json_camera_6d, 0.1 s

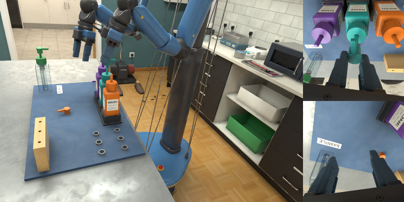R -324 -204 958, -26 92 29, 81 37 -45, 58. L -182 -166 816, -45 81 39, 18 51 -84, 23. Base. Camera 532, 12 -86 -50
{"right": {"position": [-0.324, -0.204, 0.958], "rotation": [0.525, -0.114, 0.843, 0.811, 0.368, -0.455], "gripper": 0.058}, "left": {"position": [-0.182, -0.166, 0.816], "rotation": [0.876, 0.306, 0.372, 0.180, 0.508, -0.842], "gripper": 0.023}, "base": [0.000, 0.000, 0.000]}

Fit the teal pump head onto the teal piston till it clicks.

{"right": {"position": [-0.325, -0.204, 0.958], "rotation": [0.525, -0.114, 0.843, 0.811, 0.367, -0.455], "gripper": 0.058}, "left": {"position": [-0.183, -0.162, 0.817], "rotation": [0.877, 0.304, 0.373, 0.182, 0.508, -0.842], "gripper": 0.014}, "base": [0.000, 0.000, 0.000]}
